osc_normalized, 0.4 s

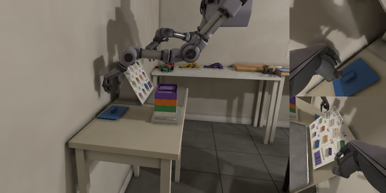R 421 -360 222, 0 0 -100, 82 57 0, 12, tips 15 27 124, 22 65 126, 5 43 74, -11 40 66, -27 38 59. L 652 204 126, 0 0 -100, -96 29 0, 26, tips 15 -26 124, 22 -68 125, 5 -68 125, -11 -40 66, -27 -37 60. Base. Camera 488 1415 455, -1 -96 -29, -100 1 0

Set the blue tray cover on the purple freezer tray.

[0.000, 0.000, 0.000, 0.000, 0.000, 0.000, 0.75, 0.000, 0.000, 0.000, 0.000, 0.000, 0.000, 0.000, 0.000, 0.000, 0.000, 0.000, 0.000, 0.000, 0.000, 0.000, -0.030, 0.075, -0.325, 0.001, 0.000, 0.014, 0.46, 0.000, 0.000, 0.000, 0.000, 0.000, 0.000, 0.000, 0.000, 0.000, 0.000, 0.000, 0.000, 0.000, 0.000, 0.000, 0.000, 0.000, 0.000]
